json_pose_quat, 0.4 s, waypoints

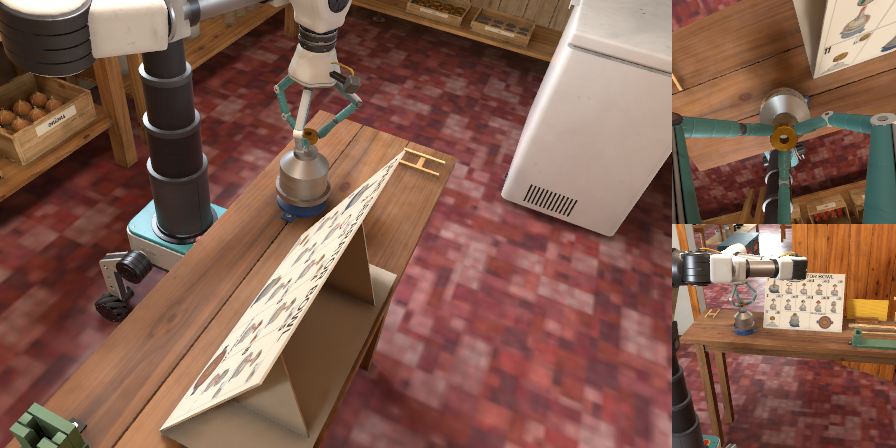R 464 -211 132, 0 0 -100, -78 -63 0, 30, tips 0 -21 165, 18 10 166, -19 11 166. Base. Camera 750 -942 715, -20 69 -70, 92 38 11
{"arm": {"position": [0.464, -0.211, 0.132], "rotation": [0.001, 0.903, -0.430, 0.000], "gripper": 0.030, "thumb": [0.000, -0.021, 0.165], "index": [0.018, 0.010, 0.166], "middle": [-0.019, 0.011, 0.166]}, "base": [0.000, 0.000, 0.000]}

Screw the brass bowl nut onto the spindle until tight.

{"arm": {"position": [0.463, -0.211, 0.125], "rotation": [0.000, 0.902, -0.431, 0.000], "gripper": 0.015, "thumb": [0.000, -0.011, 0.161], "index": [0.005, 0.004, 0.160], "middle": [-0.006, 0.003, 0.159]}}
